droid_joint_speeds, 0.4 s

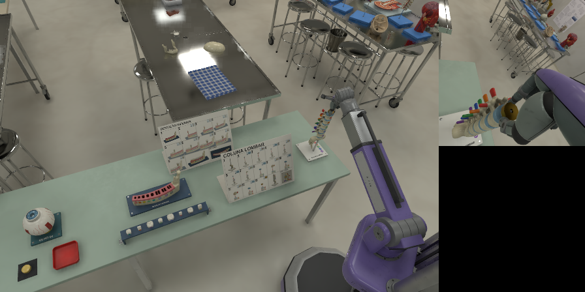R joints 43 109 134 -21 -79 36, 510 -504 357, 1 0 -100, 17 -99 0, 6, tips 15 28 121, 15 65 123, 7 32 72, -8 28 65, -17 31 57. Torso joints 606. Base. Camera 402 798 1390, 34 -55 -76, -83 -56 3

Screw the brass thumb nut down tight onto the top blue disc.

[-0.16, -0.09, 0.171, -0.55, -0.99, 1.66, 1.00, 0.001, 0.013, -0.009, 0.003, -0.013, -0.009, 0.000, 0.001, -0.003, 0.000, 0.003, -0.003, 0.000, 0.000, 0.000, 0.000, 0.000, 0.000, 0.000]
